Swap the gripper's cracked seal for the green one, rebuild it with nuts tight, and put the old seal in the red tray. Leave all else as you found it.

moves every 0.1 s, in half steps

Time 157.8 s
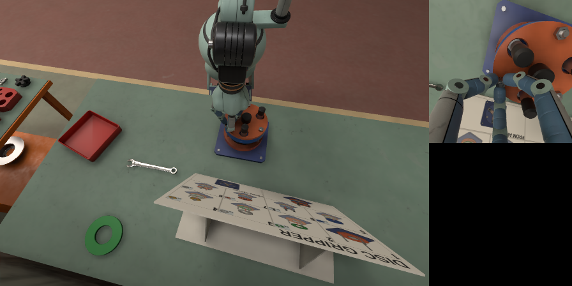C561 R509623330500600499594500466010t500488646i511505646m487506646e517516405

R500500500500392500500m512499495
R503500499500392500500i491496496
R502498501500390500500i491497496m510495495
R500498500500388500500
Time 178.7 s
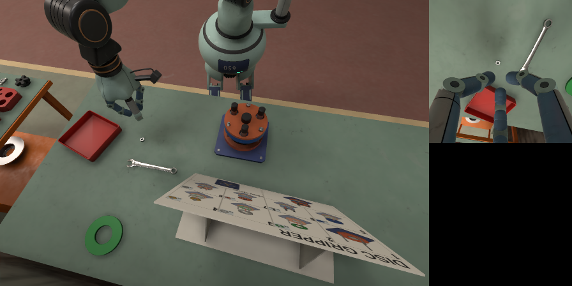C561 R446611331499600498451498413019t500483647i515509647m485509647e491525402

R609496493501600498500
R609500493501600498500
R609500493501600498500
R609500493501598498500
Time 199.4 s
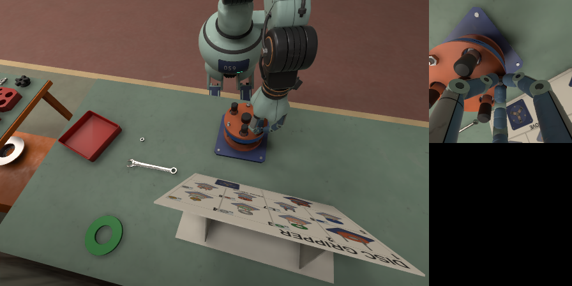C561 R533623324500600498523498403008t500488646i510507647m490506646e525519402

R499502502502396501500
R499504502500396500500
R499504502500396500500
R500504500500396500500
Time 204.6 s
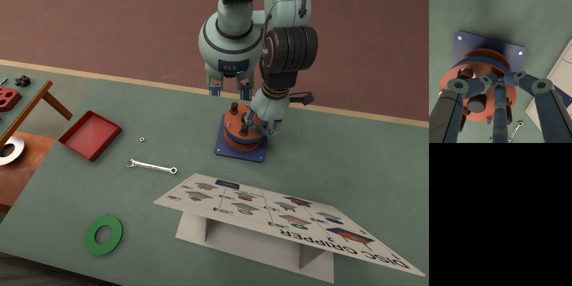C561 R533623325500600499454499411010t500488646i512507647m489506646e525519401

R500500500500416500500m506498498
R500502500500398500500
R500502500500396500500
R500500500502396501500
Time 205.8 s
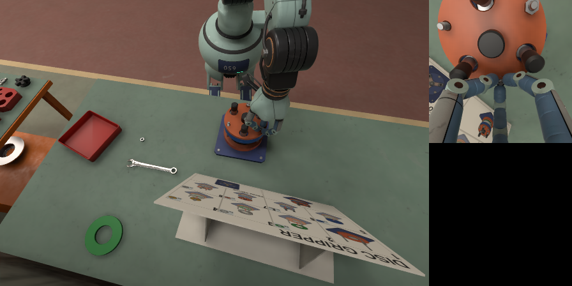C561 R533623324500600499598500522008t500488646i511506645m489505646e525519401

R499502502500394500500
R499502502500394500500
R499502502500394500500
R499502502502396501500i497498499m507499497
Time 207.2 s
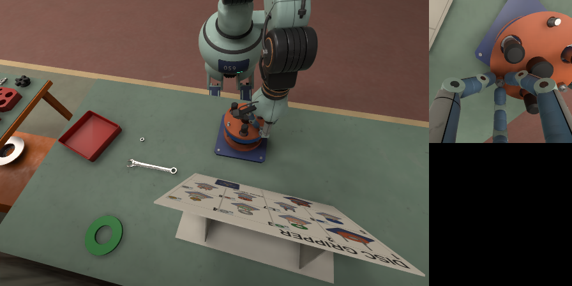C561 R533623325500600499509501600016t500484646i513508646m485508646e525519401

hold
R500500500500508500500
R500498500500544500500
R500496500500582500500
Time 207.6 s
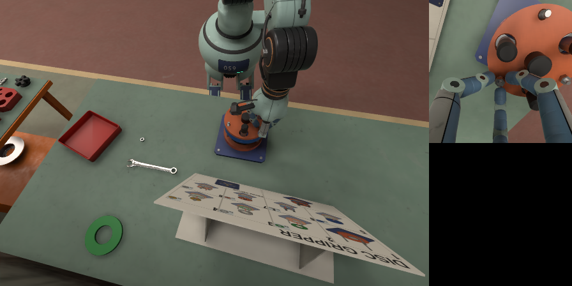C561 R533623325500600499531501595018t500483647i515508646m485508647e525519401

R500498500500600500500
R500500500500602500500
R500500500500606500500
R500500500500604500500
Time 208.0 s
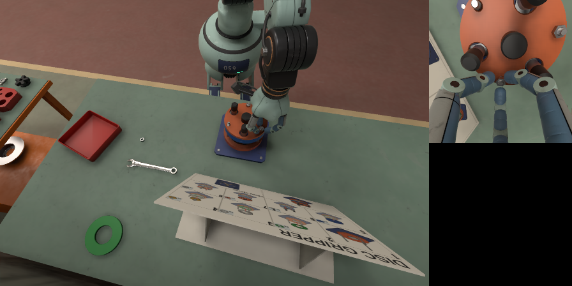C561 R533622324500600499584501554018t500483647i515506646m485508647e525519402

R502500501500604500500i500503501
R501502503500604500500i502504502
R499500502500604500500i502503501
R498500499500604500500i501501500
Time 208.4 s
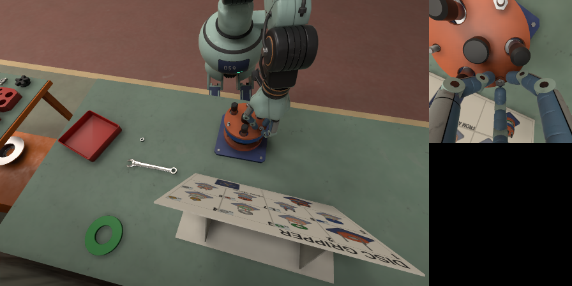C561 R533622325500600499595500470019t500482647i515509647m485508647e525519402

R501500498500604500500
R500500500500604500500
R500500500500604500500
R500500500500604500500
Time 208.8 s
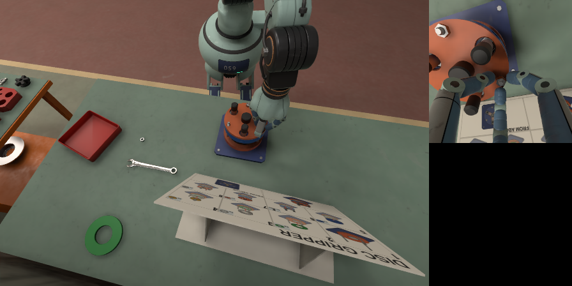C561 R533622325500600499546499411019t500482647i516509647m485508647e525519402

R500500500500604500500
R500500500500604500500
R500500500500604500500
R500500500498604499500
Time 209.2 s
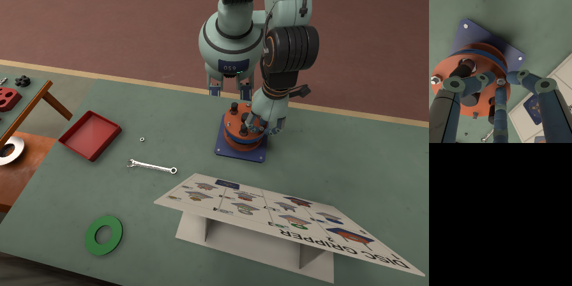C561 R533622324500600499470499405019t500482647i516509647m487509647e525519401

R500500500498604499500m499500500
R499500502500604500500
R500500500501604498500m498501500
R500502500500604500500
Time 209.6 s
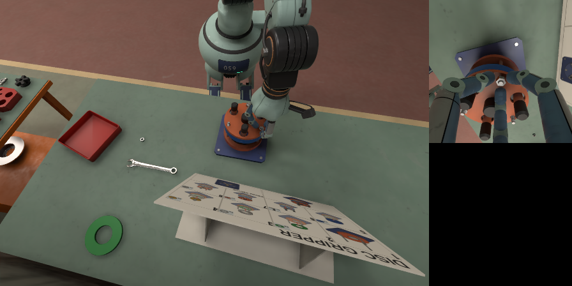C561 R533622325500600499416500445019t500482647i516509647m485509647e525519401

R500500500500604500500
R500500500500604500500
R500500500500602500500
R500500500500604500500
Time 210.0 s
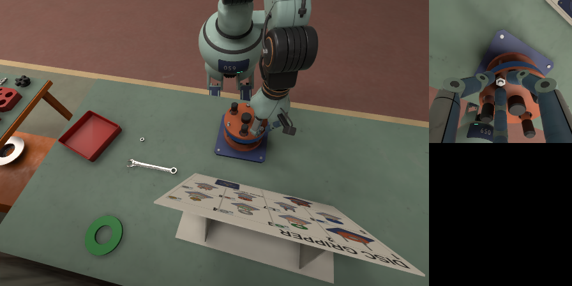C561 R533622325500600499402500520020t500482647i516509647m484509647e525519401

R500500500500606500500
R499500502499604502500
R501502503499604502500m497498501
R501502503500596500500i499501500m498499501
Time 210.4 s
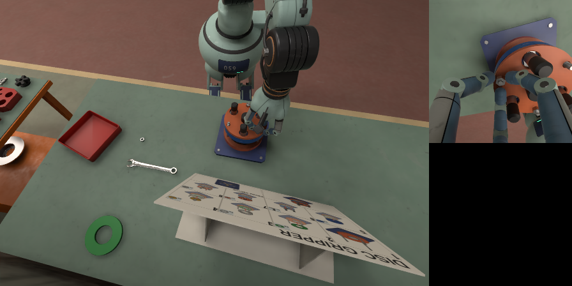C561 R533622325500600499452501588019t500482647i515508646m485509647e525519401

R498502499500562500500i500501500m499500500
R498504499t500506500i496498500m505498500
hold
Rt500506500i496498500m505498500
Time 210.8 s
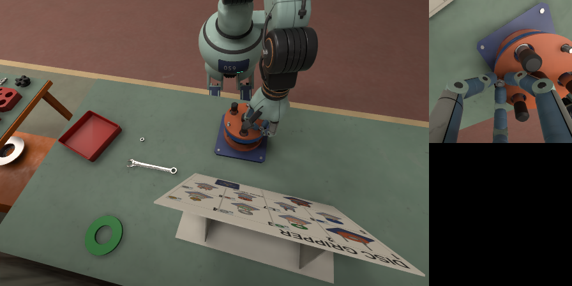C561 R533623325500600499469501595013t500486648i512507647m488507647e525519401

Rt500500499i496497500m505497499
Rt500505498i497498499m504497498
Rt500508496i493496496m508495495
R500500500500494500500t500510496i492496495m509495495
R500500500500458500500i492495495
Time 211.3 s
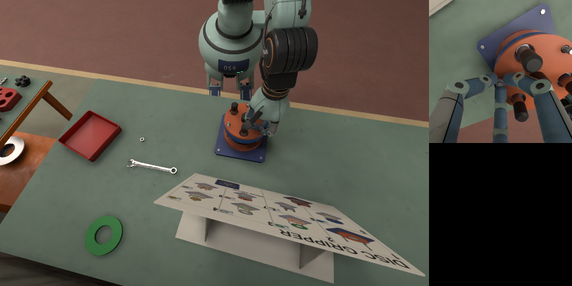C561 R533623325500600499464501593010t500487647i511506646m489507647e525519401

R500500500500418500500i493495496
R500500500500398500500
R500498500500396500500
R500498500501396498500
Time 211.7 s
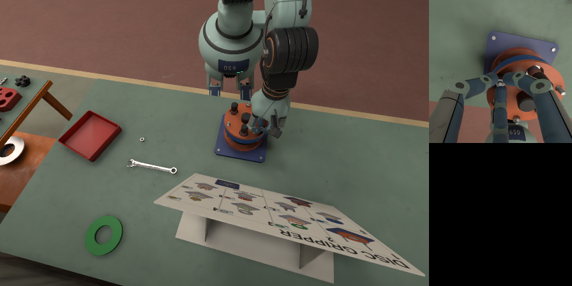C561 R533623324500600499410500544009t500487647i511506646m490507647e525519401

R500500500501396498500
R499500502500396500500
R499500502500396500500i492496495m507494495
R500500500500396500500
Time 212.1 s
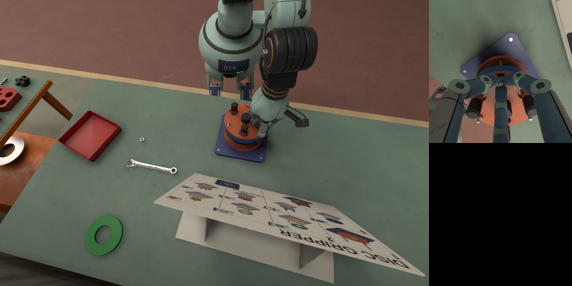C561 R533623325500600499405500468009t500488647i512506646m490507646e525519401

R500498500500396500500
R500498500500396500500
R500500500500396500500
R500500500500396500500
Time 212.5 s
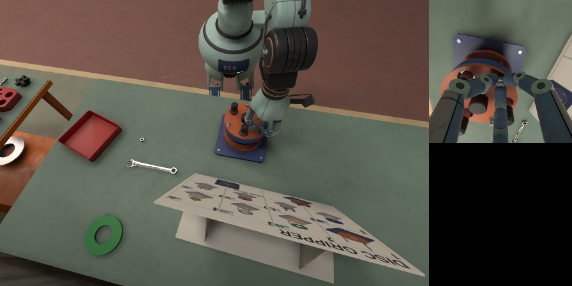C561 R533623325500600499456499410009t500488647i511507646m489506646e525519401

R500498500500396500500
R500498500500394500500
R500498500500394500500
R500498500500396500500
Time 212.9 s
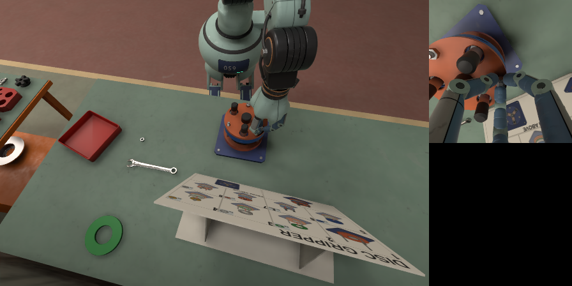C561 R533623325500600499523499403009t500488647i511507646m489506646e525519401

R500498500500396500500
R500498500502396501500
R500498500502396501500
R500498500500396500500
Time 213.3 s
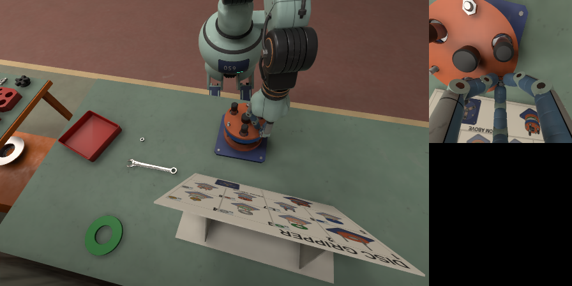C561 R533623324500600499590500456009t500488647i511507646m489506646e525519401

R499498502500396500500
R501498503500396500500
R502498501500396500500
R500498500500396500500
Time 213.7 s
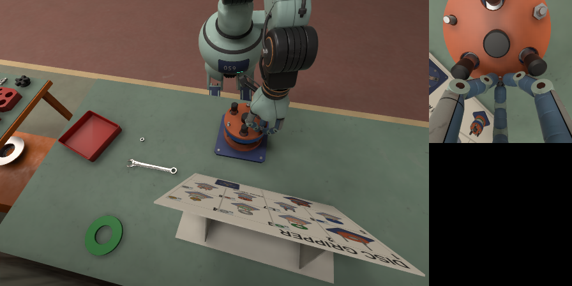C561 R533622324500600499597500523009t500488647i511506646m489506646e525519401

R500498500500396500500
R500500500500396500500
R500500500500396500500
R499500502500396500500m508496496
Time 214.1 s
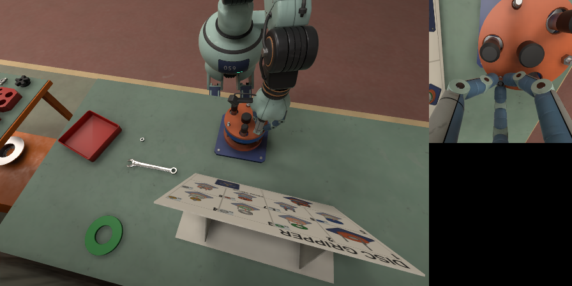C561 R533622324500600499545501589009t500488647i511506646m489506646e525519401

R499498502500404500500
R500494500500438500500
R500492500
R499490502
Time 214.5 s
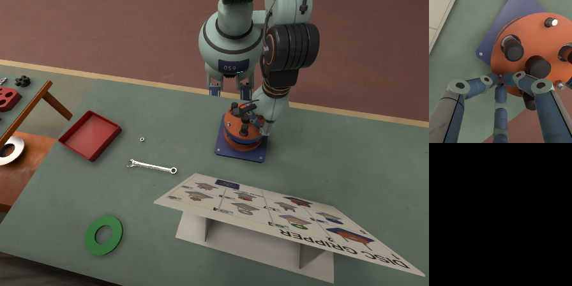C561 R533621325500600499509501600009t500488647i511506646m489507646e525519402

R500490500
R500492500
R500492500
hold
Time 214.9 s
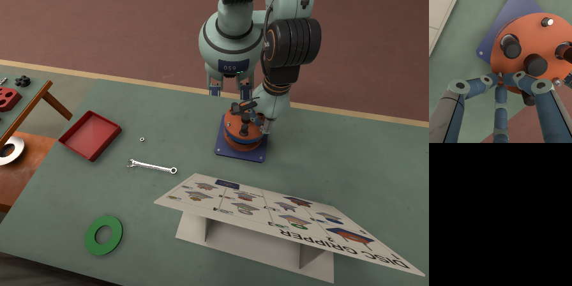C561 R533619325500600499509501600009t500488647i511506646m490507646e525518403

hold
Ri491497496m507495497
hold
R498496499
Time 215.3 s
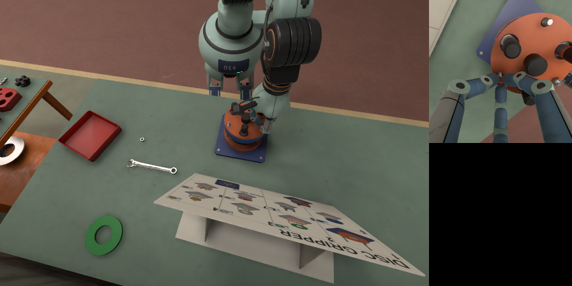C561 R533619325500600499509501600009t500488647i511507646m489507647e525518403

R492474499
R477454499500504500500
R445460501500524500500
R413478503500548500500
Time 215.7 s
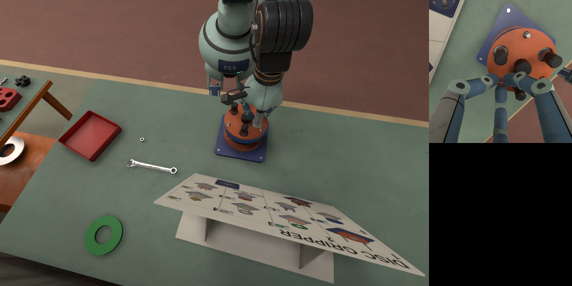C561 R524612325500600499522501598009t500489647i511507646m489507647e523516405

R392492503500564500500
R380498501500572500500
R375500502500576500500
R375500502502578501500
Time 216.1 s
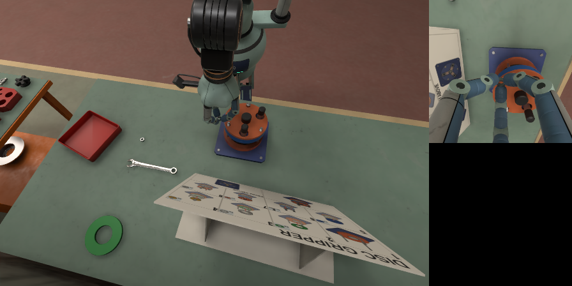C561 R498611326501600499570500572009t500489647i511507646m489507647e514516406

R375500502502578501500t500506497m508494495
R375504502499576502500
R377516503499576502500
R388536502500576500500
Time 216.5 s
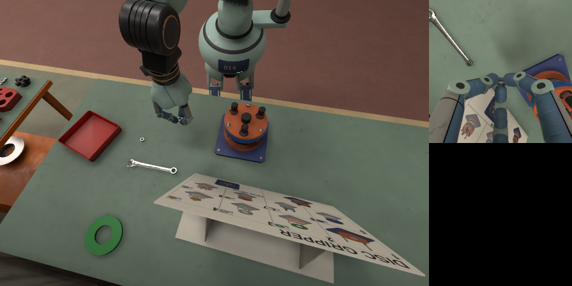C561 R471613326501600499598500522009t500488647i511507646m489507646e504519403

R413570502502576501500
R445598501501574503500
R475608500499570502500
R494604500499562502500
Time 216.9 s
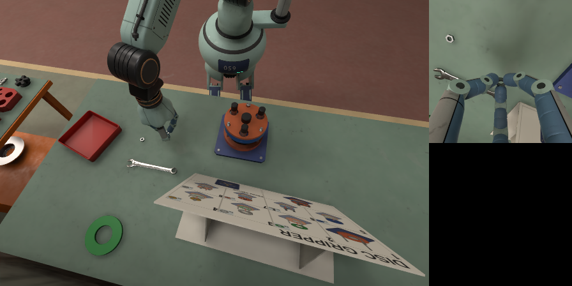C561 R461634327501600499595499468009t500488647i511507646m489507646e496528396

R502590501499538502500
R502572501
R502554501
R502538501t500505498i493497497m506497497
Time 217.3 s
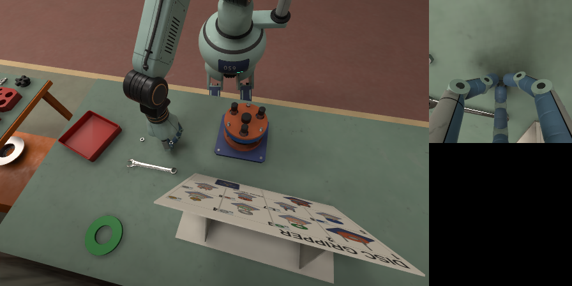C561 R461649327500600499591500458009t500488647i511507646m489507646e493535390

R502520501t500502499i498499499m502499499
Rt500499500i501501500m499500500
Rt500496500i503502500m497501500
Rt500494500i504502500m496502500
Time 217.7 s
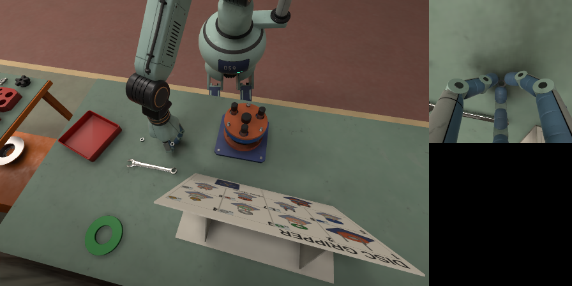C561 R461650327500600499591500458013t500487646i513508646m488508646e493536390

Rt500495500
Ri501500500
Rt500498501m498501500
hold
Rt500498501
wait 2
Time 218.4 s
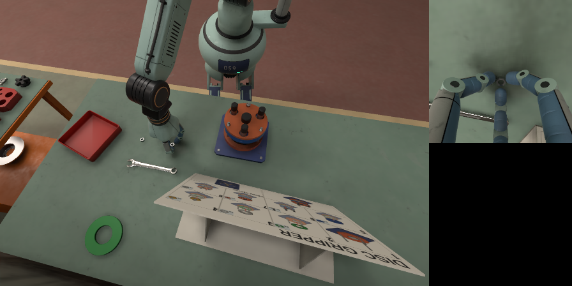C561 R461650327500600499591500458019t500483647i515509646m484510646e493536390

R498482499500508500500t500499500i499500500m501499500
R498462499500522500500
R500442500500550500500
R502432501500578500500i501500500
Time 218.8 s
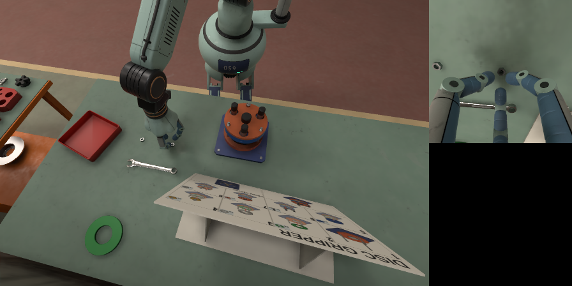C561 R461641327500600499576499435019t500482647i514509646m485509646e494532392

R501424498500594500500i501500500
R501422498501598498500
R500420500501600498500
R500422500503600499500t500501500
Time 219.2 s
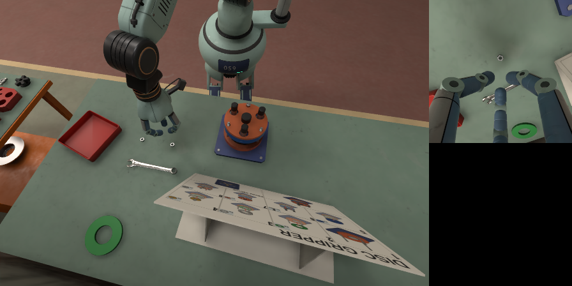C561 R461623327500600498513498401019t500482647i515509646m485509646e497526398

R506422502503600499500
R513430504500600500500
R538454512500600500500
R563478520500600500500
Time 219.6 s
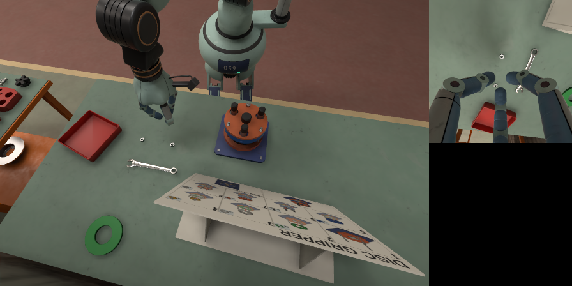C561 R467611329500600499441499419019t500483647i515509646m485509646e501520403

R574492524503600499500
R576498526501600498500
R576500526500600500500
R576500526500600500500
